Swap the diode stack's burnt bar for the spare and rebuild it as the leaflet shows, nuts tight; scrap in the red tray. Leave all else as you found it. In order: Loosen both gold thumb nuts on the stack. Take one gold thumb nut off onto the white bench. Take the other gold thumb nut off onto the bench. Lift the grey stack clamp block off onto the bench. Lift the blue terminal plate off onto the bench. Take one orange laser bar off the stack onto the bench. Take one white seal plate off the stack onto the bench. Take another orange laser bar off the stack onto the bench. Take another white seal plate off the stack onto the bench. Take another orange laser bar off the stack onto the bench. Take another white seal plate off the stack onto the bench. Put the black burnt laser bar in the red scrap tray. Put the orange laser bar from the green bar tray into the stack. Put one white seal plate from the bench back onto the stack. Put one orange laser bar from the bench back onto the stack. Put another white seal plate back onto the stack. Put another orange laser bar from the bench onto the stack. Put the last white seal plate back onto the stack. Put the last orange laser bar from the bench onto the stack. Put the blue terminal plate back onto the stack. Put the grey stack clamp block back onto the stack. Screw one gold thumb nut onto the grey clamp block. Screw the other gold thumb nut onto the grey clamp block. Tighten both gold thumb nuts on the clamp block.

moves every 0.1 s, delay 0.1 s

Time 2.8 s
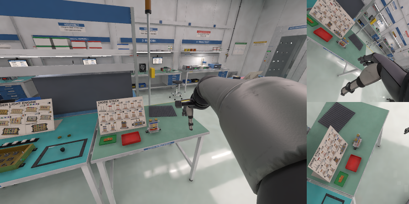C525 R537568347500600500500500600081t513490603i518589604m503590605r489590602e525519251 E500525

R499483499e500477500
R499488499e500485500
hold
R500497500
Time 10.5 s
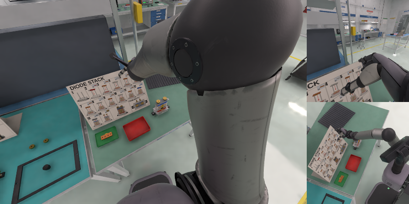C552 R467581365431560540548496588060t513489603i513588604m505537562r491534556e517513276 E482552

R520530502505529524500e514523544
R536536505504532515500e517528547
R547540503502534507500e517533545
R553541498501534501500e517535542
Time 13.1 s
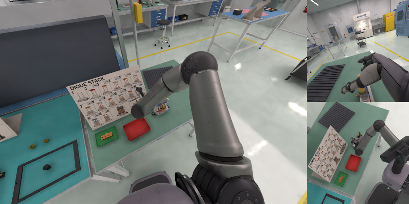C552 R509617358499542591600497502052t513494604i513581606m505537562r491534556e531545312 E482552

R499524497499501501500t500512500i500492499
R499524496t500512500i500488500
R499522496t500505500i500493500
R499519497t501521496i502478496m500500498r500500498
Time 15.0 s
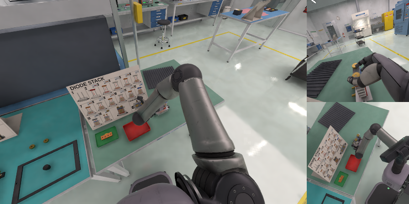C552 R509631356500543590600498501020t513516604i513562605m505537563r492534556e527555314 E482552

R501515500
R501515500
R500510499
R500505499
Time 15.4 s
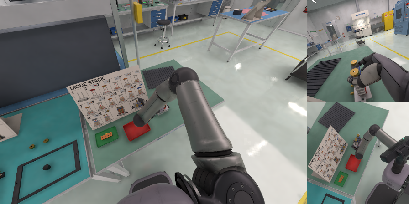C552 R510637356500543590600498501020t513516604i513562605m505537563r492534556e525559315 E482552

hold
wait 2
Rt500504500i500496500
Rt500505500
Rt500505500i500495500
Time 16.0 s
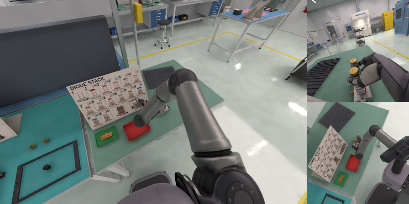C552 R510637356500543590600498501020t513517604i513561605m505537563r492534556e525560315 E482552

Rt500504500i500495500
Rt500504500i500495500
Ri500497500
Rt500509498i501490497m500500499
Rt503528488i505471486m500500497r500500498
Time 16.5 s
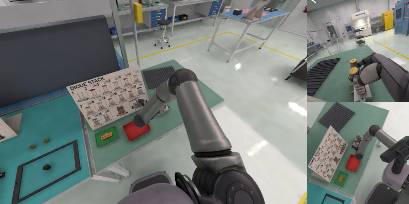C552 R510637356500543590600498501011t513523604i513555605m505537562r492534556e525560315 E482552

Rt506543474i509459471
Rt508545469i510457467m500500497r500500497
Rt508545469i511456466m500500497
Rt508544470r500500498
Rt507542471i511454465m500500497r500500498
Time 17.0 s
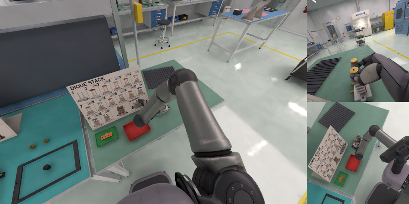C552 R509637356500543590600498501007t512527603i513557605m505537558r492534553e525560315 E482552

Rt507541472r500500498
hold
Rt508541472m500500498r500500498
R502499498501499499500
R503499498501494499500
R503499498500489500500m500501498r500501498
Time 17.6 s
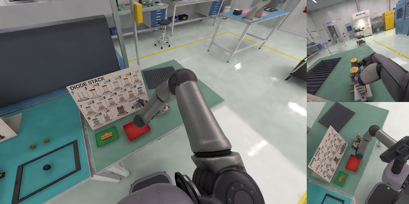C552 R509637356499542591600498502007t512527603i513557604m505537555r492534549e525560315 E482552

R504499499500485500500
R504499499500484500500
R504498499500483500500
R504498499500483500500t507542471i511455468r500501499
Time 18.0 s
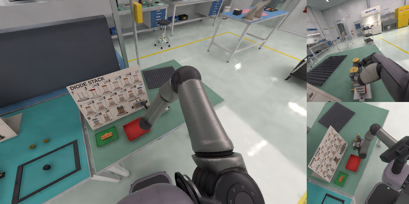C552 R510638357483542589598498520008t514527603i513556604m505538553r492535548e527558315 E482552

R504498500500482500500
R504498500501481500500
R504498500501480500500
R503498500500479500500
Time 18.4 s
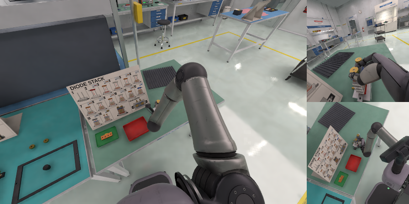C552 R510638357465542583592498540008t516525604i513555603m505538553r492536547e530554315 E482552

R503497500500478500500t504544469i510457470
R503497501500476500500
R503497501498474499500
R503496502495470497500
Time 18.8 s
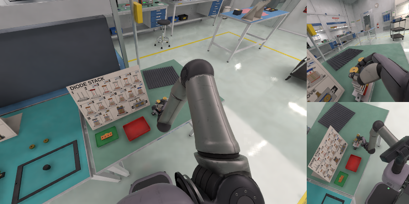C552 R510638357444543571578498562008t515526604i513555603m505538553r492536547e533551314 E482552

R503495503492465492500
R502495505490460487500
R501495506490456482500e509474487
R501494506491456479500t506543471i510455469e506477487
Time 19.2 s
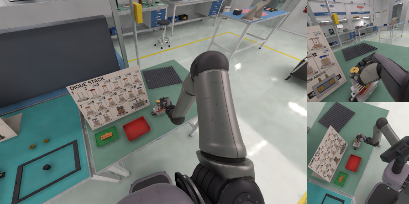C552 R510637357427552544551499586008t513526603i513555603m505538553r492536547e538544311 E482552

R501495504495469483500
R501497502498484490500
hold
R501498501500498499500i511454467
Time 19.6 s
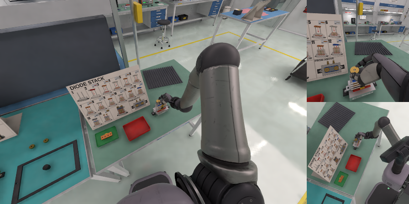C552 R510637357428569509513500599007t513527603i513556604m505538553r492536546e540538308 E482552

hold
hold
R500499500
hold
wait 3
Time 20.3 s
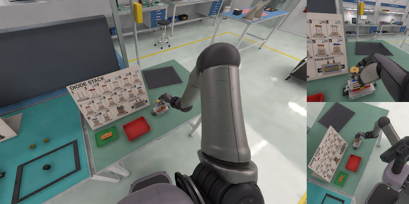C552 R510637357429569508512500599007t513527603i513557604m505538553r492536546e540538308 E482552

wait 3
R500499500t506541472i510455469
Rt502522491i504475491
Rt500499500i500500501
Rt500498500i498502500
R499499499t500498500i495503499
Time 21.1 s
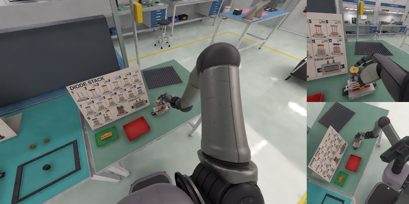C552 R510637357429569508512500599010t512526604i516558605m505538553r492536546e539538308 E482552

Rt500497499i498503499
Rt500491500i499506500m500499503r500499502
Ri500506501m500500505r500498506
Rt500494501i500503501m500500505
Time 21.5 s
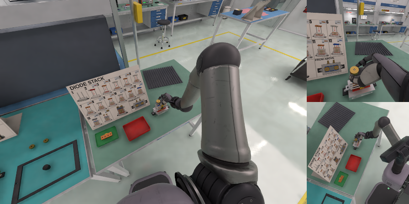C552 R510637357428569508512500599018t512520603i512563605m505537554r492535547e540538308 E482552

R500494501500501500500i501499501m500500505r500500509
R501485503500502501500i501496500m500499504r500501508
R505481505501509504500i500497500m500499504r500501508
R509486505503518508500
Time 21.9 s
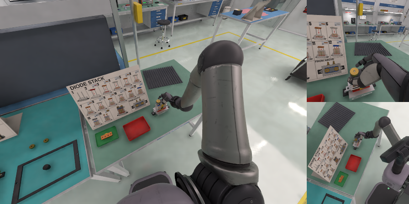C552 R511634358428569510514500599021t512516604i513563605m505537560r492533556e540536307 E482552

R512493503504527510500t501501500r500500499
R513498503506531511500
R513500503507533511500r500500497
R514502503508533511500e491515510
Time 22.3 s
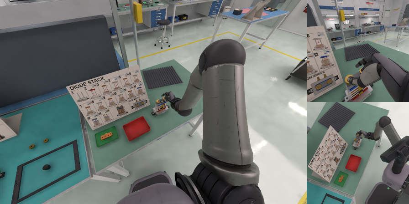C552 R515631360428559536544499590020t513516604i512562605m505536562r492534557e540536307 E482552

R513502503509533510500
R512502503509531509500
R509501502507524506500
R505501501504514503500
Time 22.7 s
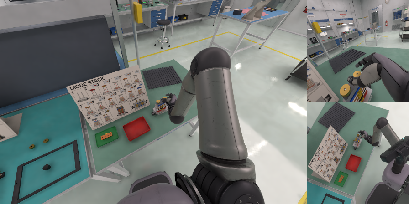C552 R520632362441545567575498566020t513517604i512562605m505536562r492534556e537541310 E482552

R501499500502506501500
hold
R499499499
hold
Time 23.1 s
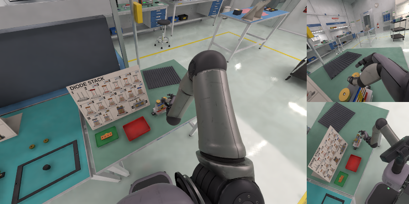C552 R521632363447542573580498560020t513517604i512562605m505536562r492534556e537544311 E482552

R499503499
R499508500
R499512500
R499514500
R499511499
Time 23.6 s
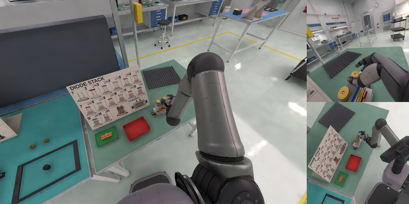C552 R521634363447542573580498560020t513517604i512562605m505536562r492534556e536546312 E482552

hold
hold
R499500499
hold
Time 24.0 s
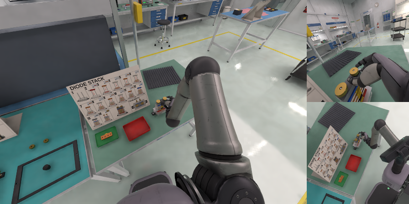C552 R521637363447542573580498560020t513517604i512562605m505536562r492534556e536549313 E482552

Ri500499500
Rt500504500i500495500
hold
Ri500494500
Rt499503500i500494500
Rt499503500i500494500
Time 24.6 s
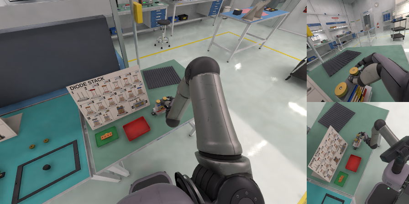C552 R521637363447542573580498560015t513520604i513558606m505536562r492534556e536549313 E482552

Rt500503500i500499499
Rt500504500i500500499
R499499499t501511497i503485495
Rt503529488i507466485m500500498r500500498
Rt506543473i510455468m500500497
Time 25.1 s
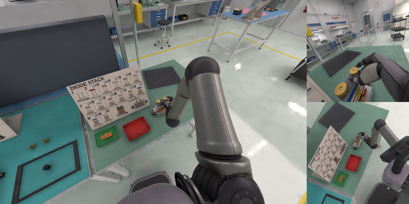C552 R521637363447542573580498560011t513523604i513556605m505537562r492534556e536549313 E482552

Rt505537480i509461476r500500497
Rt504531486i507467482m500500497
Rt503522492i505472488r500500498
Rt503521492i505474489m500500497r500500498
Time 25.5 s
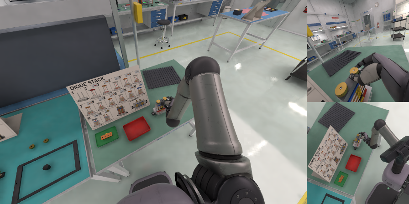C552 R521637363447542573580498560008t512525604i513554605m505537559r492534553e536549313 E482552

Rr500500498
hold
R499499499500497500500m500500498r500500498
R500499500500491500500
R501499500500486500500
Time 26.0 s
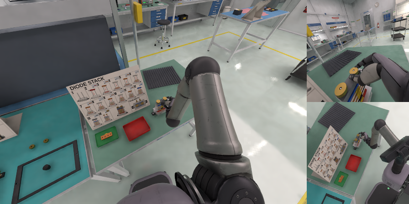C552 R521637363446542573580498560009t513524604i513554605m505537556r492534550e536549313 E482552

R501499501500484500500m500500498r500501498
R501499501500483500500
R501499501500483500500
R500499501500482500500t502524491m500501499r499501499
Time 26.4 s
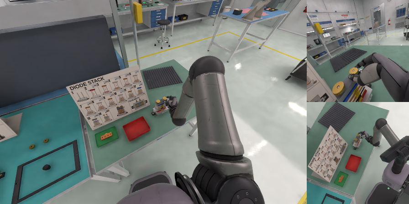C552 R521637363434542562568498574009t514523604i513553605m506537554r492535548e539549313 E482552

R500498501500481500500e507502500
R500498500501480500500
R500499500500480500500t500527489i505474488r500501500
R500499500500479500500t501532485i506469484
